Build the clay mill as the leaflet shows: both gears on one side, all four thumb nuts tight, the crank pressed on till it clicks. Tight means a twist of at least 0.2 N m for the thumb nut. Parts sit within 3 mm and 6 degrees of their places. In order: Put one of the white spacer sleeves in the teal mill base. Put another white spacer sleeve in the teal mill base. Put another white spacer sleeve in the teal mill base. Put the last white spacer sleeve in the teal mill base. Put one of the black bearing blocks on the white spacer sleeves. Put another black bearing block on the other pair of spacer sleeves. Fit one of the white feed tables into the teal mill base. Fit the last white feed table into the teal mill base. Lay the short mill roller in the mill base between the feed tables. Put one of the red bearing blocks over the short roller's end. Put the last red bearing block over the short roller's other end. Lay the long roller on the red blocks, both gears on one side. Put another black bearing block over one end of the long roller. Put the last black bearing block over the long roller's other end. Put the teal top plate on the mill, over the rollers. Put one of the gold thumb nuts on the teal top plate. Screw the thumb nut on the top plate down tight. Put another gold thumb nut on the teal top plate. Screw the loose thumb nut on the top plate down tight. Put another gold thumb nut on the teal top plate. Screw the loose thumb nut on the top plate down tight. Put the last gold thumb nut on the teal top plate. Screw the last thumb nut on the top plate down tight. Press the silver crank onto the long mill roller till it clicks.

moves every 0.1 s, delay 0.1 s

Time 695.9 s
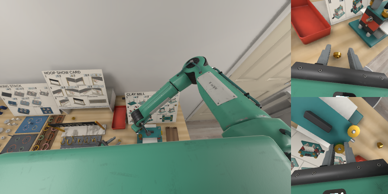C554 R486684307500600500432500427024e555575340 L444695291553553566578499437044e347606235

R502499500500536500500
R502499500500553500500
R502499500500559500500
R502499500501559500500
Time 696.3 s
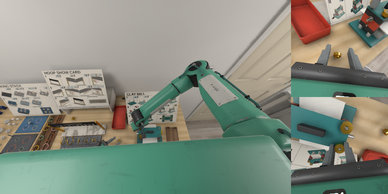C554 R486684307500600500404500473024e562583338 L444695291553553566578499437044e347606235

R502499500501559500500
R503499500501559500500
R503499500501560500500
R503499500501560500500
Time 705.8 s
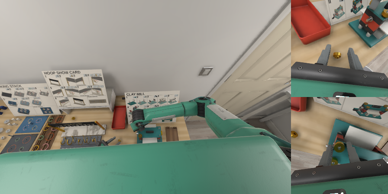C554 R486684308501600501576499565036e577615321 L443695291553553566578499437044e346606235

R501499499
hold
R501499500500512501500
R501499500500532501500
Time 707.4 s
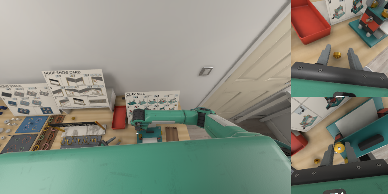C554 R486684308500600500594500465037e580630306 L443695291553553566578499437044e347606235

hold
R500492500 L498495504
R500479502 L492489511
R501468510 L486481520
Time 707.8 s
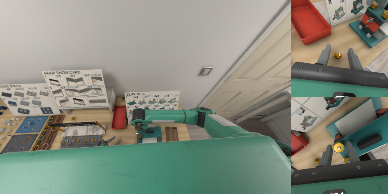C554 R486678309500600500594500465037e579629307 L441692295553553566578499437044e345604235

R502462521 L482475527
R502464526 L483475528
R502472523 L487480522
R502483514 L492487513
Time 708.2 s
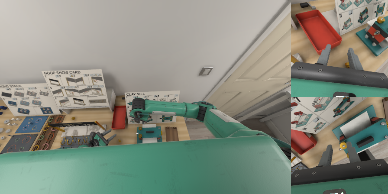C554 R487666318500600500594500465037e579623313 L435684304553553566578499437044e341596237

L497493505
R501498500
hold
hold
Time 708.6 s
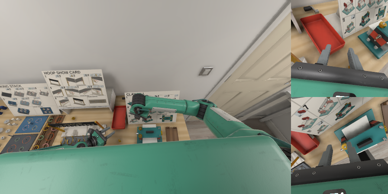C554 R487665319500600500594500465037e579622314 L434682306553553566578499437044e341594237

hold
hold
L502500499
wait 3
B499502499
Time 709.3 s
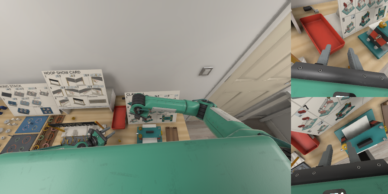C554 R487665319500600500594500465037e579622314 L434682306553553566578499437044e341595237

B495507495
B490514490
B485522484
B480530479
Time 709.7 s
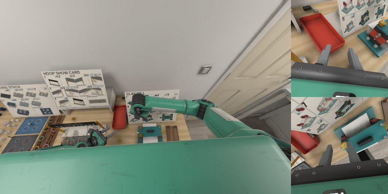C554 R486665319500600500594500465037e577622313 L433682305553554566578500437044e340594236

B475537474
B472543470
B469548466
B466553463
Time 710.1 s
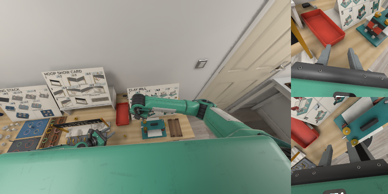C554 R486665319500600500594500465037e578622314 L434682306553553566578500437044e340594237

B464556461
B462558459
B461560458
R501499499 B461560458
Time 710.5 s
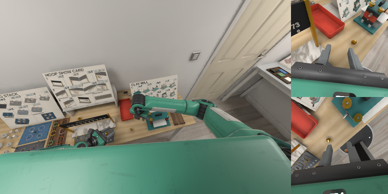C554 R486665319500600500594500465037e578622314 L434682306553553566578499437044e341595238

B462559459
B463557460
B466554462
B468550465
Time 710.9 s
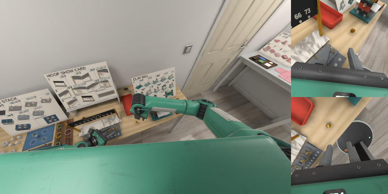C554 R487665320500600500594500465037e579622315 L434683306553553566578499437044e341595238

B471544469
B474538473
B479532478
B483525483
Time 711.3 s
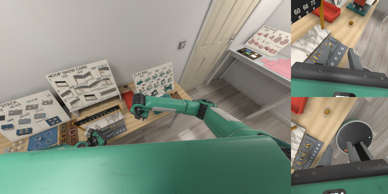C554 R487664320500600500594500465037e580622316 L434683306553553566578499437044e343595239

B489517488
B494509493
hold
hold
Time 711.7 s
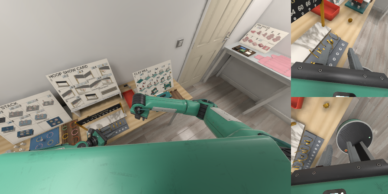C554 R487665320500600500594500465037e580622314 L434683306553553566578499437044e342595238

hold
hold
hold
hold
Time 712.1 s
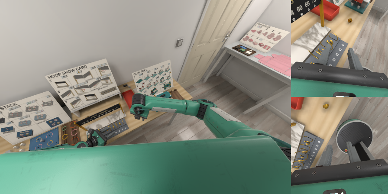C554 R487664319500600500594500465037e578622314 L434682306553553566578499437044e341595237

hold
hold
L502483499
L501466499
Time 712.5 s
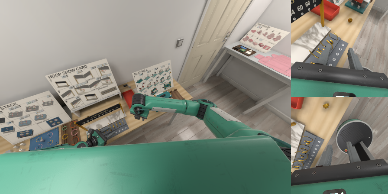C554 R487665319500600500594500465037e579622314 L434680306553553566578499437044e340593237

L500451500501500500500
L501443501503501501500
L503438505509504504500
R501499499 L504439509517508508500
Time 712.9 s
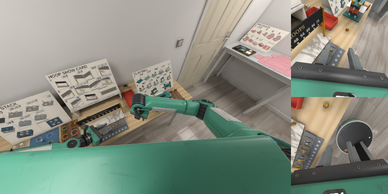C554 R487665319500600500594500465037e579622314 L434658307553551567577505436044e336578236

L505449513524511511500
L506461515529513513500
L506469516531514513500
L507473515531514513500
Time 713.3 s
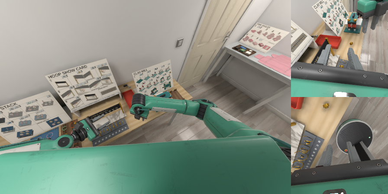C554 R487664319500600500594500465037e578622314 L436640313558534574560543433044e335573234

L508475512531514513500
L509477508531514514500
L510479503531515514500
L511481498531516513500
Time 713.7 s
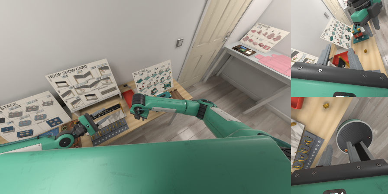C554 R487664319500600500594500465037e579622314 L439629317571511569531584455044e335574235

L512483493530517513500
L512485490529517513500
L513487488529517513500
L512489486529518514500
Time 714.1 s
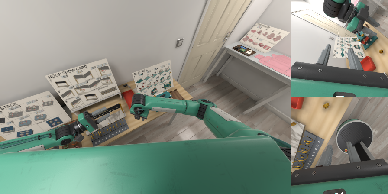C554 R487664319500600500594500465037e579622314 L444623313586500552506599490044e335574237

L510493485529519514500
L507498484528519514500
L503505482528520515500
L500509480527520516500
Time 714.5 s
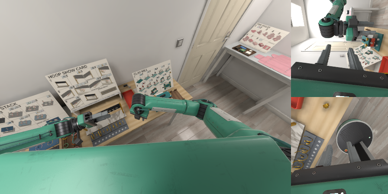C554 R487664319500600500594500465037e579622314 L446624306597503526488594532044e335573238

L498514480526520516500
L496517480525521516500
L492518481524521517500
L489519483524521517500
